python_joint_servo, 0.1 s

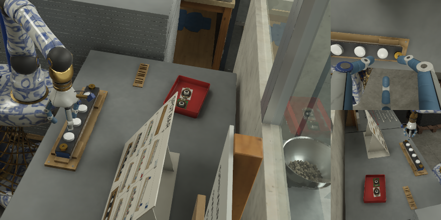R joints 81 16 35 91 -9 76 74, 324 -350 144, 1 -1 -100, -48 -88 1, 59, tips 0 -38 146, 33 19 147, -32 19 147. Torso joints 408. Base. Camera 653 -1353 1110, 0 76 -65, 99 8 10
arm.servo_j([1.418, 0.272, 0.611, 1.581, -0.161, 1.327, 1.283])
arm.gripper.move(0.059)
arm.move_thumb(0.000, -0.038, 0.146)
arm.move_index(0.033, 0.019, 0.147)
arm.move_middle(-0.032, 0.019, 0.147)
torso.move(0.408)
base.move(0.000, 0.000, 0.000)

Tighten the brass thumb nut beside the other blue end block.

arm.servo_j([1.445, 0.233, 0.662, 1.576, -0.144, 1.374, 0.925])
arm.gripper.move(0.060)
arm.move_thumb(0.000, -0.037, 0.146)
arm.move_index(0.032, 0.018, 0.147)
